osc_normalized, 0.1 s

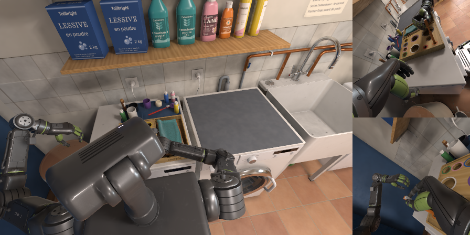R 387 163 159, -32 95 4, 95 32 -4, 0, tips 15 37 125, 16 56 126, 7 45 64, -10 42 57, -22 41 52. L 463 388 133, -1 0 -100, -38 92 0, 42, tips 15 -19 125, 21 -75 125, 4 -76 126, -13 -76 122, -27 -77 110. Base. Camera -106 -72 788, 69 -8 -72, -16 -99 -5

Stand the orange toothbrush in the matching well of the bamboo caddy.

[-0.004, -0.001, -0.007, 0.000, 0.000, 0.000, 1.00, 0.000, 0.000, 0.000, 0.000, 0.000, 0.000, 0.000, 0.000, 0.000, 0.000, 0.000, 0.000, 0.000, 0.000, 0.000, 0.000, 0.000, 0.000, 0.000, 0.000, 0.000, 0.13, 0.000, 0.000, 0.000, 0.000, 0.000, 0.000, 0.000, 0.000, 0.000, 0.000, 0.000, 0.000, 0.000, 0.000, 0.000, 0.000, 0.000, 0.000]
